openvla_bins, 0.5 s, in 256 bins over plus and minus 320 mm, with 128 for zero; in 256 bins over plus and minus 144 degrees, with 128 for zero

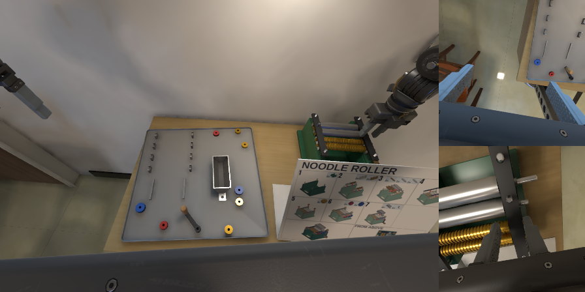R 527 -45 653, 0 56 83, 100 7 -5, 34. L -420 -76 383, 0 56 83, 99 10 -7, 110. Base. Head -3 56. Camera 671, 0 -56 -83

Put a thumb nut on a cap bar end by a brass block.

83 120 125 128 119 115 94 128 128 128 128 128 128 255 128 128 128 128 128
